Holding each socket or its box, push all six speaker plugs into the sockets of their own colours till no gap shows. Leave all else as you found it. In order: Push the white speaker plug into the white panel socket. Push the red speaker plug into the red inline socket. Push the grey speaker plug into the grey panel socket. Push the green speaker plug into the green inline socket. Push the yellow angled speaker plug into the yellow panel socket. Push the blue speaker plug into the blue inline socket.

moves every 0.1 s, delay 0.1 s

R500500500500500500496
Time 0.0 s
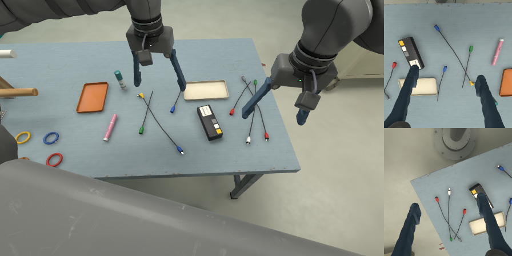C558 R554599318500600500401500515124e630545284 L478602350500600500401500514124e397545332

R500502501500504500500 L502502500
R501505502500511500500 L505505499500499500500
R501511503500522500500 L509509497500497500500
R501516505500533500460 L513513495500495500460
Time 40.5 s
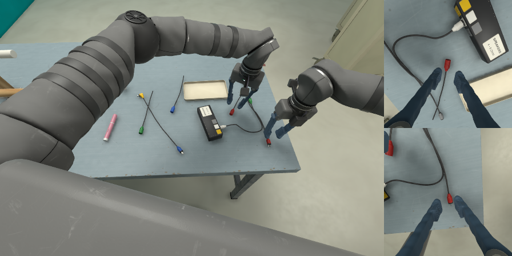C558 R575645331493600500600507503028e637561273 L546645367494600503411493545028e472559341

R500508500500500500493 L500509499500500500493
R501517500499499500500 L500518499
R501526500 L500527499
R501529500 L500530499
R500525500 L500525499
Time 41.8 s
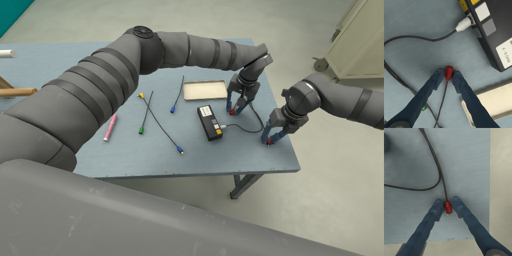C558 R575656331493600499600507503021e636567274 L546656366494600503411493545021e474566340

hold
hold
hold
hold
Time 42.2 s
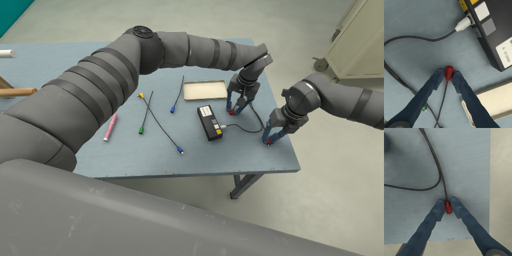C558 R575656331493600499600507503012e636567274 L546656366494600503411493546021e474566340

hold
hold
hold
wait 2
R500492500 L500490500
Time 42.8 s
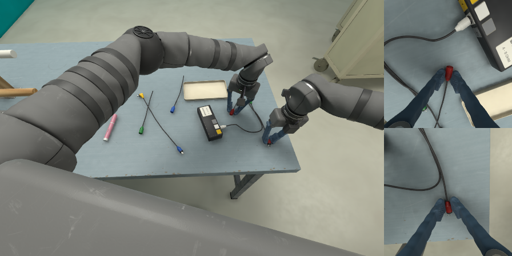C558 R575656331493600499600507503012e636567274 L546656366494600503411493546013e474566340

R500483500501501501500 L499479499500497500500
R499472501502506503500 L494467496498487501500
R498468501504513505500 L488464492496475503500
R498470502505520509500 L483467489494465505500
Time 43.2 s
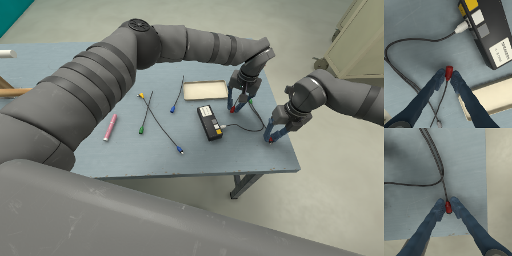C558 R575650331492600501600508500012e637565273 L545649366493600502408493540013e473563341

R497477502506525511500 L480473487493460507500e490491504
R498484502506528514500 L479479485493458508500
R497489503506529515500 L480482485494458509500
R496491503505529516500 L480485484495457510500
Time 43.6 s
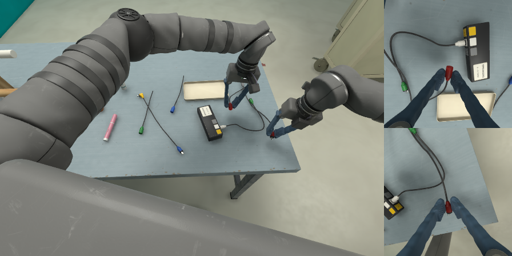C558 R574643331481598511594521475012e642565265 L539641362488599491401488498013e469559342

R494492504504528516500e511509470 L481485484495457511500
R491492504503528517500 L481486483496458513500
R488492505502528518500 L483486483497458514500
R485492506501528518500 L485486481498459515500
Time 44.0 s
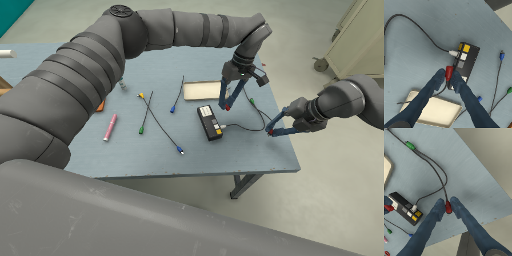C558 R572640333470593523577538448012e645569256 L533636357483596479415475454013e466558343

R481492507500527519500 L487486480499459516500
R477493508498527519500 L489487479499459516500
R473493509497526520500 L491487477500459517500
R468492510496526520500 L493488476501460518500e497505500
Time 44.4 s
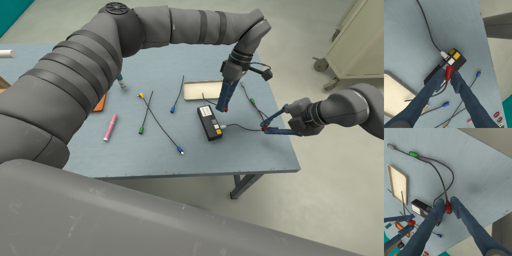C558 R566638335460586533549550429012e646573251 L528631350479593470449463422013e464557344

R463492510495526520500 L495488474502460519500
R459491510494525520500 L497488473502461520500
R457490509494523520500e489522511 L499488472503461521500
R460488505496518516500 L501489472503462521500
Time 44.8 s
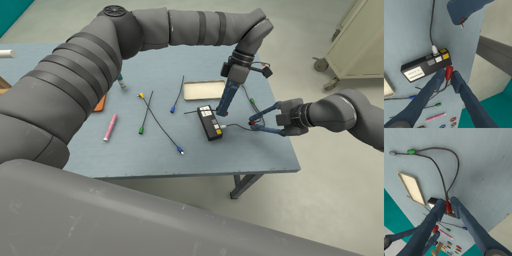C558 R554635338453578541515553416012e644580252 L527628342475589461495459409013e463558344

R466488501497512511500 L503491474504464520500
R475490498 L505495482503474515500
R484493498 L507499491502485509500
L506501497500493504500
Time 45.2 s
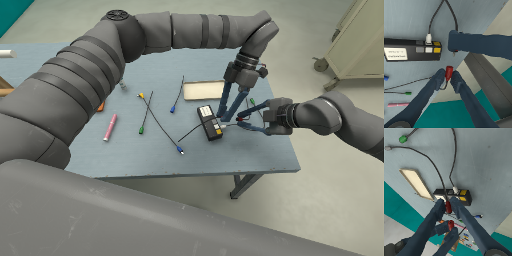C558 R544632339450574545497551414012e641585256 L528625334473585455536466413013e464560343

R496498499
hold
L501500501500500500500
R500500500
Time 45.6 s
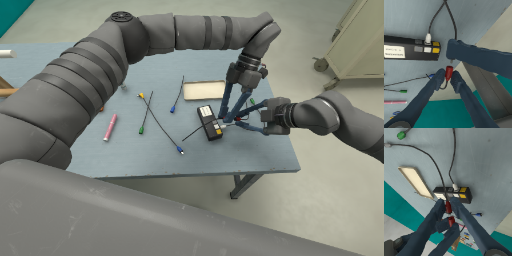C558 R542631339449574545497551414012e640585257 L529625334473585454540467415013e466561343

L500500500
hold
hold
hold
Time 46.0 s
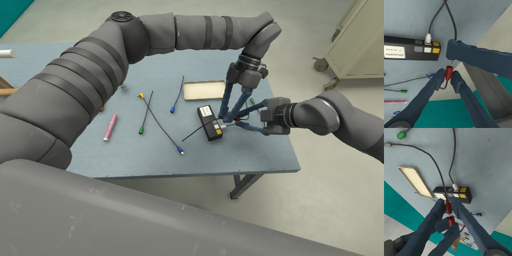C558 R542631339449574545497551414012e640585257 L529625334473585454540467415013e467561343

hold
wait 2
R499500499499499499500
R498499499498498498500
R497499499497498497500
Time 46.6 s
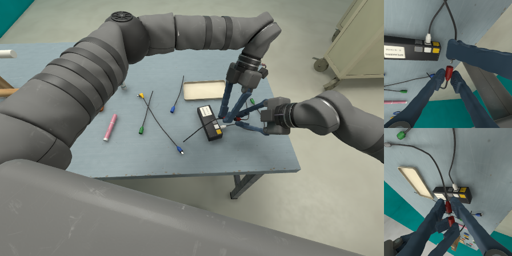C558 R542631338449574544498550414012e640585257 L529625334473585454540467415013e466561343

R497498499497498497500
hold
R498500499498499499500
R499500499
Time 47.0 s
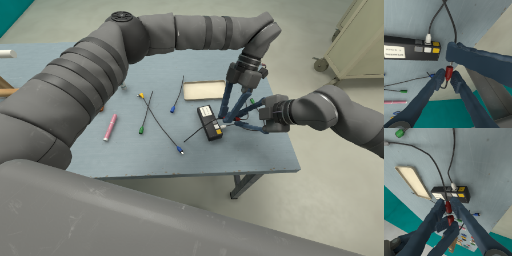C558 R541631338451577541501548412012e639584260 L529625334473585454540467415013e467561343

hold
hold
R500500500
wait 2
R499500500500501499500
R498500500
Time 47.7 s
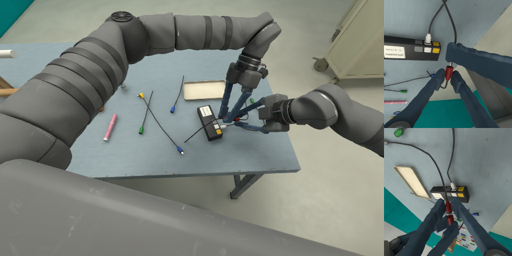C558 R541631338451577540501547412012e639584260 L529625334473585454540467415013e466561343

R496499500
R496499500500501500500
R495498499
R495498499
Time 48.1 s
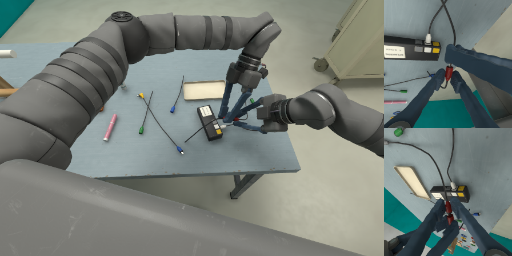C558 R540631338452577541500547412012e639584261 L529625334473585454540467415013e466561343

R495498499
hold
hold
hold
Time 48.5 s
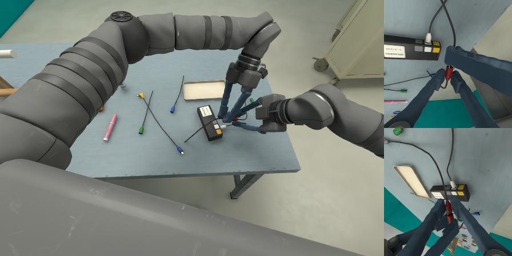C558 R539630338452577541500547412012e638584262 L529625334472584454540467415013e466561343

R497498499
R495498499
R494497498
R492496498
R492496498
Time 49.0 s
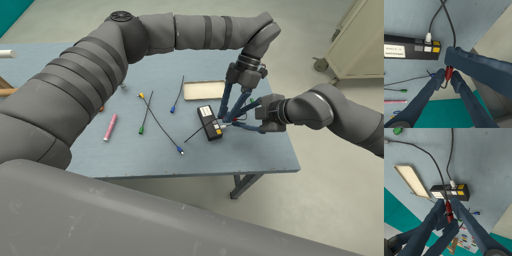C558 R539630338452578541500547412012e638584262 L528625334472584454540467415013e466561343

R491496498
R490496498
R490495498
R492496498
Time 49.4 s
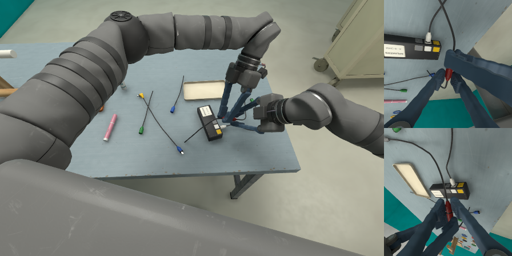C558 R537629337453578541500547412012e637584263 L528625334472584454540467415013e466560343

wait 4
R497498499 L502501501
R500500500500500500500 L501500501500500500500
R501500500
R502501500
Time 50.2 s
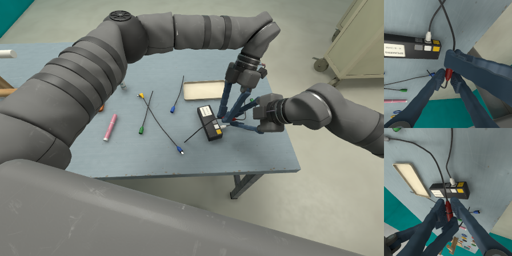C558 R537629337452578541500547412012e637584264 L528625334472584454540466415013e466560343

R502501500 L500500500
R502501500
hold
R502501501
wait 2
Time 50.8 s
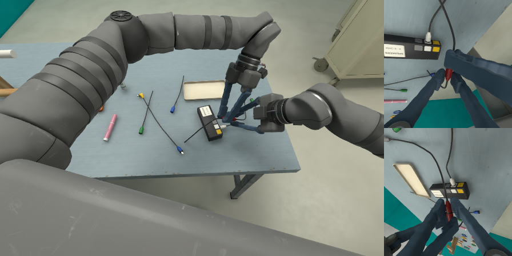C558 R538629337452578541500547412012e637584263 L528625334472584454540466415013e466560343

R499500500
R497499499500500500512
R498499499
R500499499
R503496498
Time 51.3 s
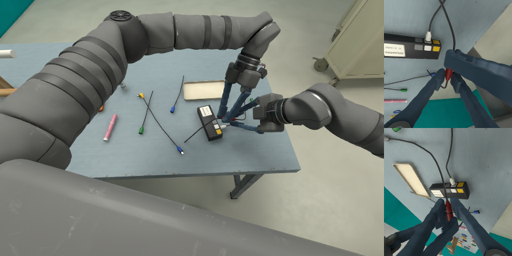C558 R537629337452578541500547412013e637585264 L528625334472584454540466415013e466560343

R507491495e506490496
R512482490
R516476487500500499504
R524479490500497496500
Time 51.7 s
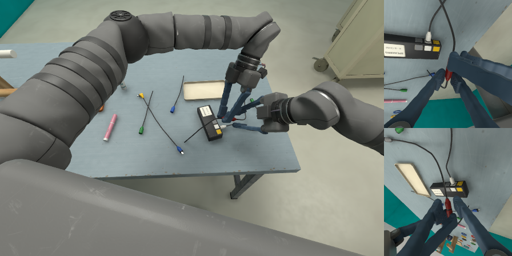C558 R539626335452578541500547412027e639582262 L528625334472584454540466415013e466560343

R532487494500493493500
R546493499500488488500
R559497501499484483500
R564499505500477479500 L500500499502503497500
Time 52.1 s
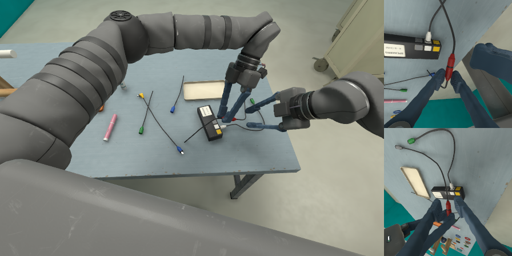C558 R551621333456582538511547412028e643575257 L528625334472584454540466415013e466560343

R561500508501470477500 L500500499503507493500
R549502511503465477500 L499501498505512487500
R536502514504461477500 L499501497507516483500
R525504517505459479500 L498501496508519481500
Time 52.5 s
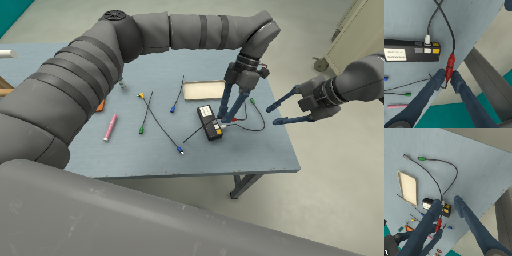C558 R569621336467590527549541423028e646567255 L528625334476588459530467411013e463560344

R517504519505458480500e489480529 L498500495509521481500e469507503
R512505519504458481500 L498501496510522482500
R508505520504457482500 L499500495511522482500
R504505520503457484500 L499500496511523483500
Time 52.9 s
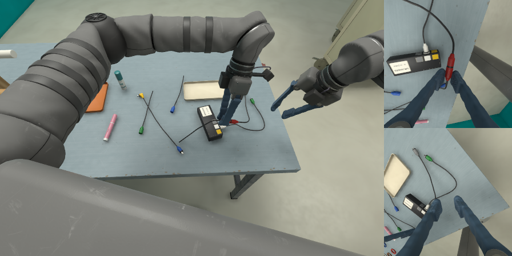C558 R576622339476595519586530458028e646559261 L529624329487596473503473404013e455561341

R502506520503456485500 L499500496512523484500
R500506520502456486500 L498500496513523485500
R499506520502455487500 L498500496514523486500
R498506520501455488500 L498500496515524487500
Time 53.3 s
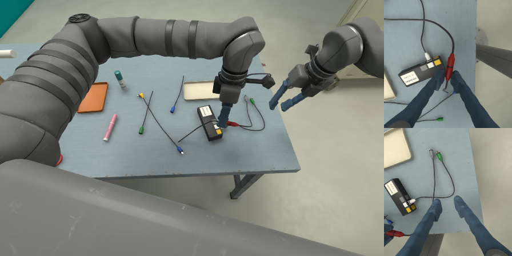C558 R575625348485598512599515503028e638556273 L527625331500599489474489404013e445563345

R497507519500455489500 L499500495515524488500
R496507518500455490500 L499499495516524489500
R495507517500455491500 L498499496517523490500
R494507516500454493500 L498499496518523491500e482499498
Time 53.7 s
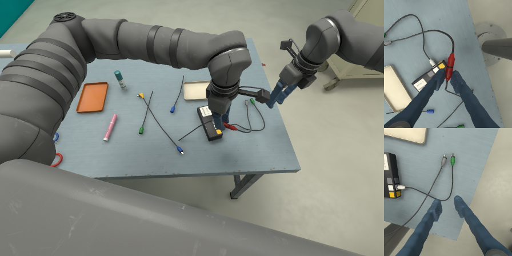C558 R574627354492599506586504551028e631552283 L526625330512599505449510415013e438562345

R493508515499454494500 L499499496518522492500
R492508514499454495500 L499499496516519493500
R492509513499454495500 L499499497513515495500
R491509511499454496500 L499499498508510497500
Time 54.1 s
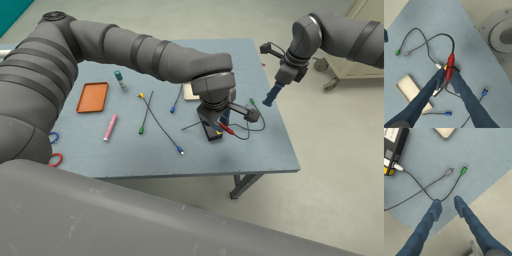C558 R572630359497600502551500586028e624549290 L526625328524595519433530433013e433561345

R490509511499454496500
R489510510499454497500
R488510509499454498500
R488511508500454499500
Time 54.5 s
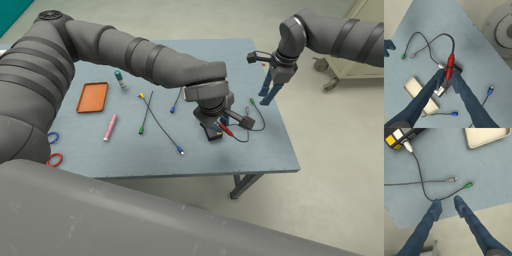C558 R569633362500600500502500600028e617548296 L526625328527594523429535439013e431561344

R487510507500454500500
R486511507500453500500
R486511507500453500500
R486511506500454500500
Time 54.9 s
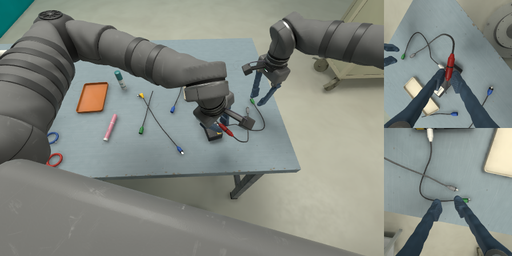C558 R565636365500600500452500588028e612548299 L526625328527594523429535439013e431561344

R486511506500454500500
R486511506500454500500
R486511506500455500500
R488510505500461500500
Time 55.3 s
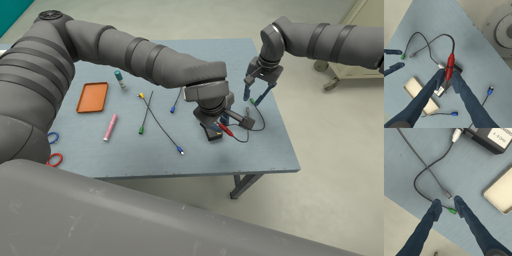C558 R560640367500600500415501553028e608549302 L526625328527594523429535439013e431561344

R491508503500469500500
R494505502500480500500
hold
hold
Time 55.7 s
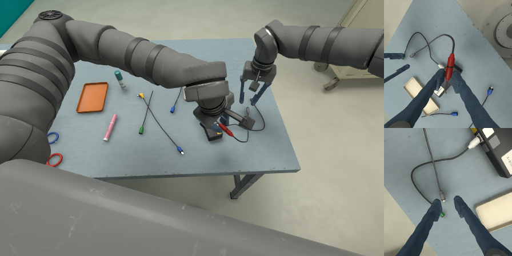C558 R557642368501600500403501522028e604549304 L526625328527594523429535439013e431561344

R500500500
hold
hold
hold
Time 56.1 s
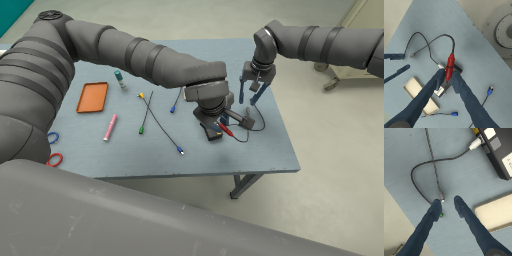C558 R557642368501600500402501521028e604549304 L526625328527594523429535439013e431561344

hold
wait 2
R501501500500500500493
R504509497500498500500
R508518494500495500500
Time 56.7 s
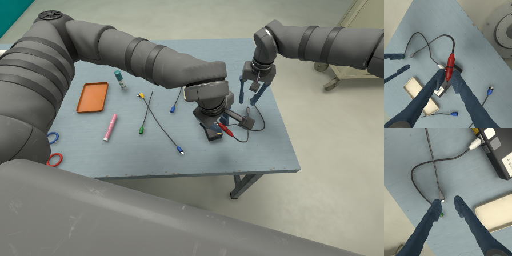C558 R557642368500600500402500521028e604549304 L526625328527594523429535439013e431561344

R511531491500493500500
R512537490500493501500
R509533493
R505524495
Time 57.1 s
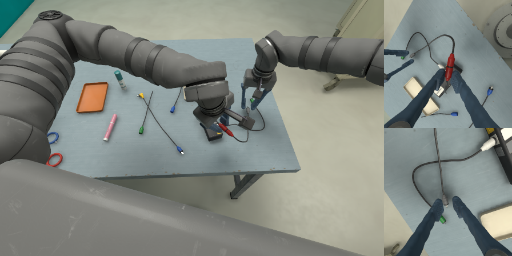C558 R560650366500600500401500515021e606554303 L526625328527594523429535439013e431561344

R502512499500499500500
hold
hold
R500501500
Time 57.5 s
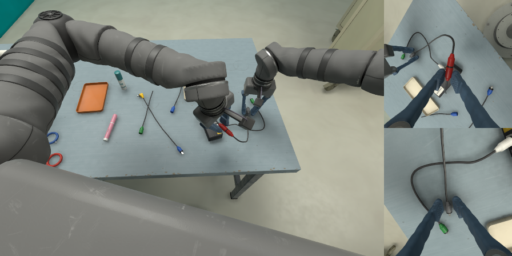C558 R562656364500600500401500513021e607557303 L526625328527594523429535439013e431561344

R500500500500500500479
hold
R500500500
hold
hold
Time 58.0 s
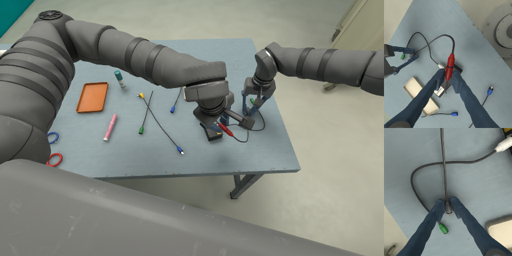C558 R562656364500600500401500513012e607557303 L526625328527594523429535439013e431561344

hold
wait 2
L502501496497494500500
L504501493494486500500
L506502487490476500500
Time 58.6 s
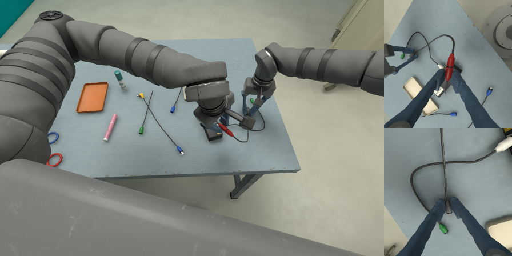C558 R562656364500600500401500513012e607557303 L526625328526594522431534436013e431561344

L508502483487468501500
L510504480485462502500
L512505479485460502500
L515509479486459504500
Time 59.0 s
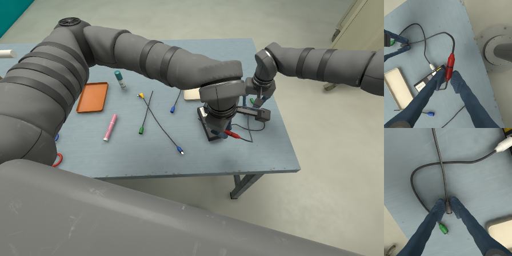C558 R562656364500600500401500513012e606557303 L528626322518597516458522412013e438564345

L520514478487459504500
L529525479488462506500
L538535480490466506500e553527488
L543543483492473506500e554528485
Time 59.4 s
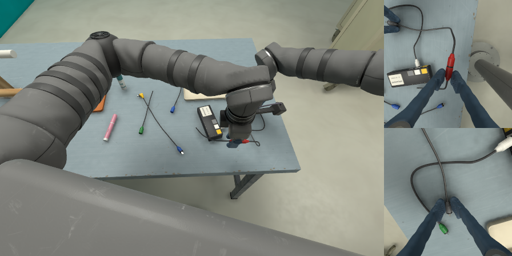C558 R562656364500600500401500513012e606557303 L535631316508599507499507400013e451571344

L543549487494480505500e549528482
L535552491496487503500e537524484
L525552494498492502500e525522486
L514541497e512517490
